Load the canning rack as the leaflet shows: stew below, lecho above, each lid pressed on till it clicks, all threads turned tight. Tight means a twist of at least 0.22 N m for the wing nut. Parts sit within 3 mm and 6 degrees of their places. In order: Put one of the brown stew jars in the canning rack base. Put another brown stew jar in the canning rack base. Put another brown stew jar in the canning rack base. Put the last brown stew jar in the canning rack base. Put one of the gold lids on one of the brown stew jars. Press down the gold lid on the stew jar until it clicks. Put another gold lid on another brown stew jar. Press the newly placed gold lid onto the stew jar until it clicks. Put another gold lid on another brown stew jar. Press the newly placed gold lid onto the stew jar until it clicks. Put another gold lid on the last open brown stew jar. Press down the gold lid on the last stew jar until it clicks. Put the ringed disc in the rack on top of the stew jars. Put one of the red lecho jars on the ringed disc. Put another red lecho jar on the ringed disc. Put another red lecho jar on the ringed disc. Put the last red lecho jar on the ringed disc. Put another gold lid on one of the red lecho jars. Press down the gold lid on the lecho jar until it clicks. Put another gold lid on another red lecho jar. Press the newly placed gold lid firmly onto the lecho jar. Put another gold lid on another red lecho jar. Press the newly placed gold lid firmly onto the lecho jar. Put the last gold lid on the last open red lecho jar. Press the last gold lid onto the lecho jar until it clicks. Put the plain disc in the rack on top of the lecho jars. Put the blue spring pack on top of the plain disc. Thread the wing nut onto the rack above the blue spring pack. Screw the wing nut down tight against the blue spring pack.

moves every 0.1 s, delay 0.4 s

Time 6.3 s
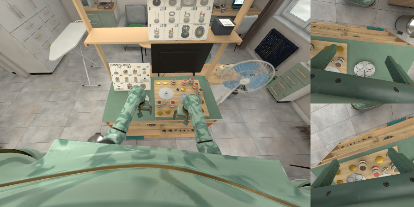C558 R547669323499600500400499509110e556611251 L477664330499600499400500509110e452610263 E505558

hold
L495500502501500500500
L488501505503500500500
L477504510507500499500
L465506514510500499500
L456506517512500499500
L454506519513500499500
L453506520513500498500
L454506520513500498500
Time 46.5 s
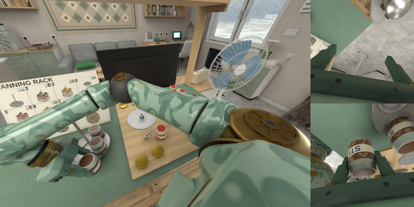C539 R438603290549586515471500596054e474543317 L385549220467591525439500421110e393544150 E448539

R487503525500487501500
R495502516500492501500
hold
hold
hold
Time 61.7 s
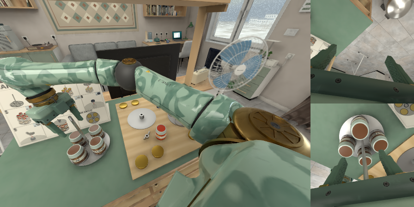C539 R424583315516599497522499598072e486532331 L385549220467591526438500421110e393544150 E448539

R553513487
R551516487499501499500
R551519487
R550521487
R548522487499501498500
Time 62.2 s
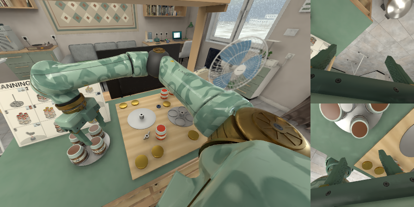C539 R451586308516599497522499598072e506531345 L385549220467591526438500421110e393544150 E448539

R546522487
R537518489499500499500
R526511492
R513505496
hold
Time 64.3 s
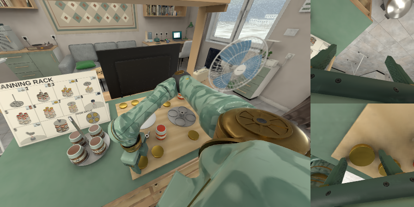C539 R486619299517598496523500597072e528553351 L385549220467591526439500421110e393544150 E448539

hold
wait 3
R500491499
R498481499500503500500
R485472497500511500500
R472468494500520500500
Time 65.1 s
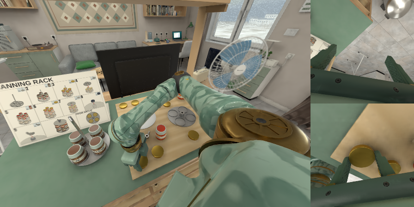C539 R486619299517598496522500597054e528553351 L385549220467591526439500421110e393544150 E448539

R461467491500527500500
R456469490500530500500
R454469491500529500500
R453469492500527501500
R453469493500523501500
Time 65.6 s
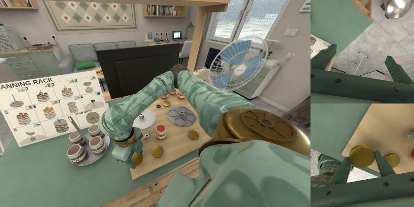C539 R478607297516598493542500591054e520543350 L385549220467591526439500421110e393544150 E448539

R453469495500518501500
R452471500500513500500
R450475504500508500500
R449479509500504501500
R448482513
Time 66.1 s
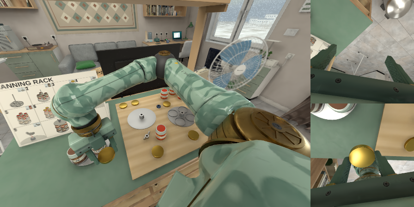C539 R453590293511598486580500560054e503530343 L385549220467591526439500421110e393544150 E448539

R449486517500499501500
R450491520501498501500
R457504527501498501500
R468517534501498501500
R486531537
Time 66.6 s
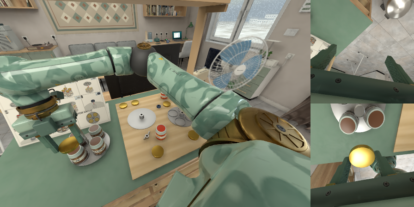C539 R426578296510598484586500551054e486526329 L385549220467591525439500421110e393544150 E448539

R500538536e501521506
R505534530501500501500
R505524521
R503512510
hold
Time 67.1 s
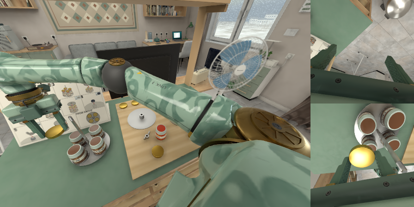C539 R409585312510598484585500553054e477535320 L385549220467591526439500421110e393544150 E448539

R501500500
hold
R501501500
R501507500
R501512500
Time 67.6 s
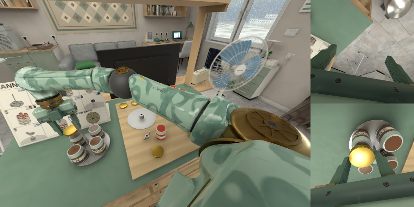C539 R410594319509598485585500553054e478539322 L385549220467591526439500421110e393544150 E448539

R501515500
R501514500
R501513500
R500511500500500500511
R500507499
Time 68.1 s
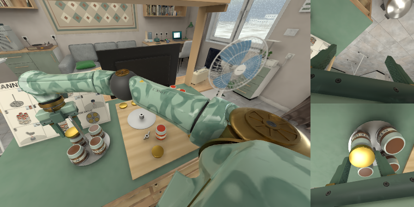C539 R411598319509598485585500553054e478541322 L385549220467591526439500421110e393544150 E448539

hold
hold
R501498500
R500494500
R500491500
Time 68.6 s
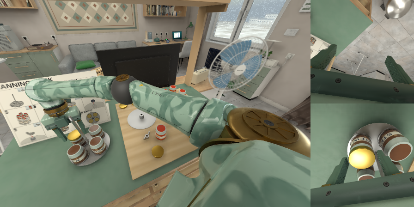C539 R411603319509598485585500553065e478544322 L385549220467591526439500421110e393544150 E448539

R501489500
R501489500
R500492500
hold
hold
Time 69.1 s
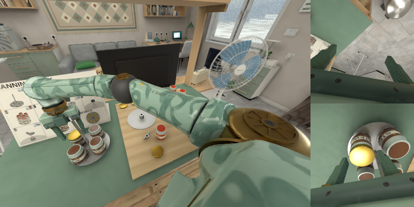C539 R411600319509598485585500553065e478543322 L385549220467591526439500421110e393544150 E448539

R501500500500500500463
hold
hold
hold
R501500499
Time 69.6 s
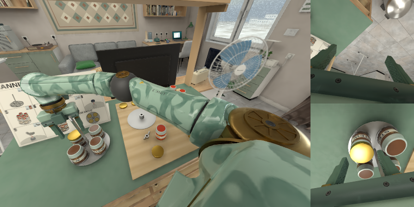C539 R410599319509598485585500553048e478542322 L385549220467591526439500421110e393544150 E448539

R502502497
R503505495
R503506496
R502505497
R501505498
R501505499500500500500
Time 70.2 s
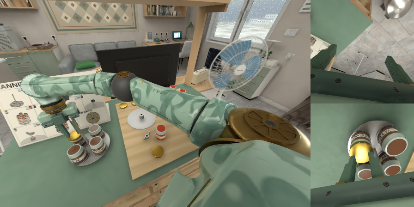C539 R411600318509598485585500553028e479542323 L385549220467591526439500421110e393544150 E448539

hold
hold
R501507499
R501509499
R501512499
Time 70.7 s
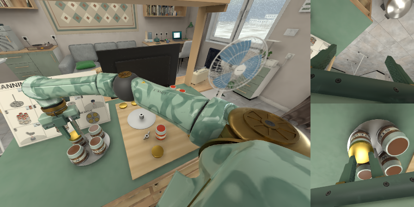C539 R411600318508599486585500553028e479543324 L385549220467591526439500421110e393544150 E448539

R501514499
R501513498
hold
hold
R501503498
R501492499e500492500
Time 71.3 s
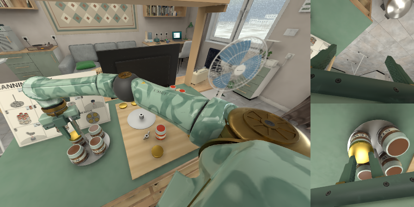C539 R411601318508599486585501552028e478543324 L384549220467591526439500421110e393544151 E448539

R503474503498503499500
R506458510499509500540
R514461518498518500540
R521470526498526499536
R525480531497530499500
R526485533497532499500e535485526
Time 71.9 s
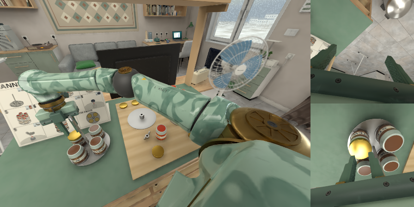C539 R412591320508598484588500548036e481537325 L385549220467591526438500421110e393544150 E448539

R527490535497532499500
R528493539497531500500
R528498543496531500500
R528502545497530501500
R527505545497530501500
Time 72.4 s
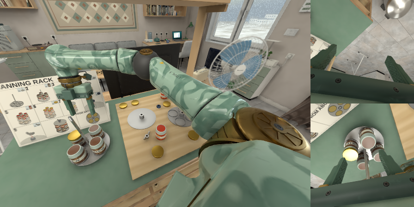C539 R424580336498598478600501495072e497529339 L385549220467591526438500421110e393544150 E448539

R526506546497530501500
R522506546498530502500e525502509
R518507545498531502500e520501506
R513510544498531502500
R510515543499529502500
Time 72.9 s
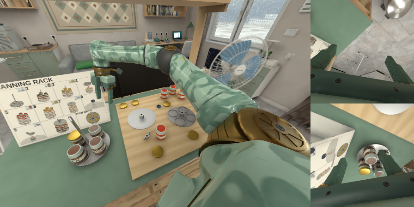C539 R439581360483596477581500442072e516530349 L385549220467591526438500421110e393544150 E448539

R507526540500524502500
R505534535500518502500
R503532526500511501500
R502523516501506501500
R500511508
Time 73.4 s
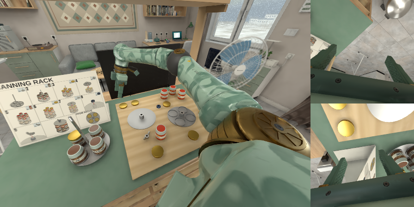C539 R445589384470594486540499408072e522534351 L385549220467591526438500421110e393544150 E448539

R500503502
R499500499500500500500
R500500499
hold
R500500500
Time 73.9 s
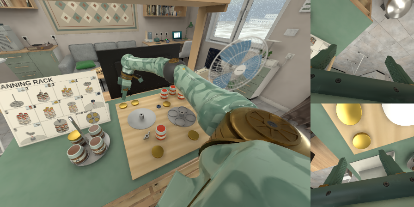C539 R446600392467594490529500404072e519541350 L385549220467591526439500421110e393544150 E448539

R499506499
R497515498
R496523498
R495527498
R495526498
R496524498e491510496
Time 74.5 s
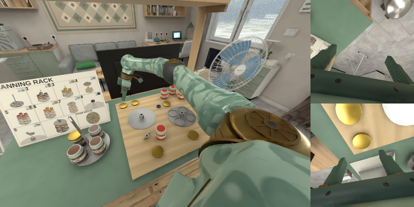C539 R446602392467594490529500404072e518543350 L385549220467591526439500421110e393544150 E448539

R497520498
R498516499
R499509499
hold
hold
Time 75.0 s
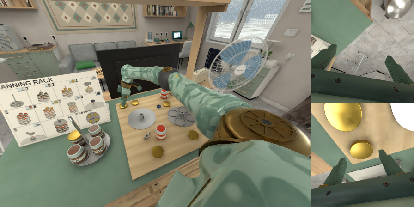C539 R443615391467594490529500404072e513549348 L385549220467591526439500421110e393544150 E448539

R501500500500500500470
hold
hold
R500499500
hold
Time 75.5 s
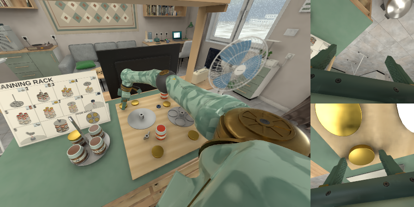C539 R443619391467594490529500404058e512551347 L385549220467591526439500421110e393544150 E448539

hold
hold
R501491499
R500482498
R499471490500498500500
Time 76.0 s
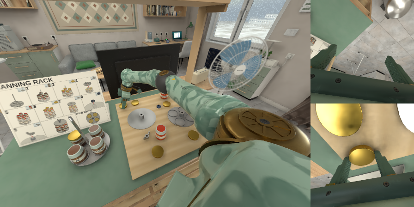C539 R443619391467594490529500404055e512551347 L385549220467591526439500421110e393544150 E448539

R497465480500495500500
R497461472500493500500
R496460466499492500500e516473504
R495461463499490500500
R494463461499489500500
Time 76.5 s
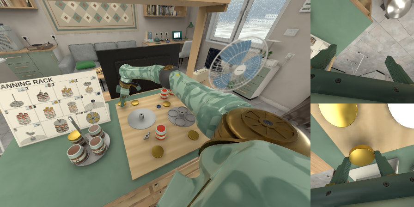C539 R442608387467594490532500405055e517544350 L385549220467591526439500421110e393544150 E448539

R491467458499485500500
R489473455499481500500
R486485454500476499500
R484496454500472499500e478496493
R483506454499470500500
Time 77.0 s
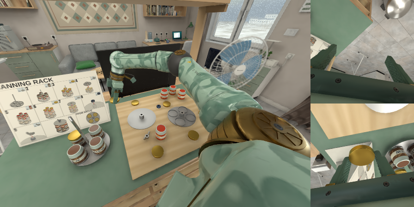C539 R438587365471594482553500415055e523532351 L385549220467591526439500421110e393544150 E448539

R485511455499471500500
R487516455499473500500
R489517458500475500500
R492513468500480500500
R494508478500486501500
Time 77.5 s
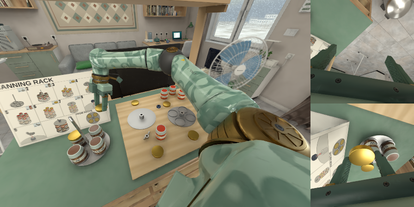C539 R431588343482594471585500448055e512532347 L384549220467591526439500421110e393544150 E448539

R497503489500493501500
hold
R501499499
hold
R501501500
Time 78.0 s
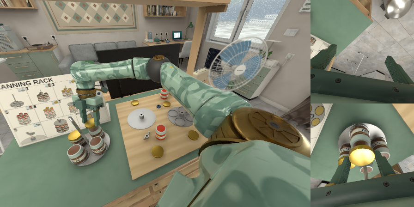C539 R427594328492594467597500477055e504537344 L385549220467591526439500421110e393544150 E448539

R500506500
R500512500
R500516500
R501516500e499505500
R501513500
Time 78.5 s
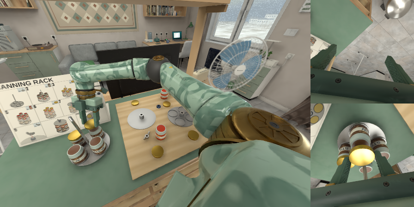C539 R427595328492594467597500477055e504537344 L384549220467591526439500421110e393544150 E448539

R500511500500500500511
R500507500
hold
hold
hold
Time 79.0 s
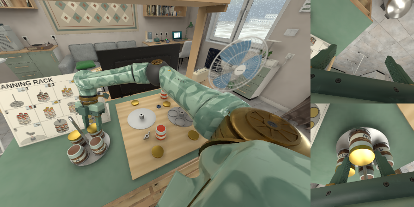C539 R427603328492594467597500477066e503541344 L385549220467591526439500421110e393544150 E448539

R501495499
R501490499
R500488500
R500489500
R500493500
hold
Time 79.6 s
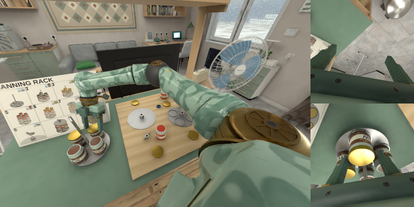C539 R427601328492594467597500477066e503540344 L385549220467591526439500421110e393544150 E448539

hold
R501499499500500500463
hold
hold
hold
R500500500
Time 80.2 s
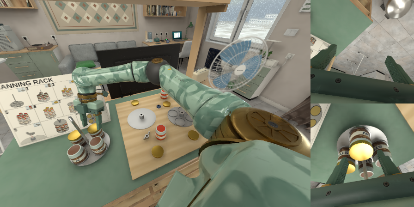C539 R427598328492594467597500477066e503539344 L385549220467591526439500421110e393544150 E448539

R500503498
R499505496
R499506496
R500505498
R501505499
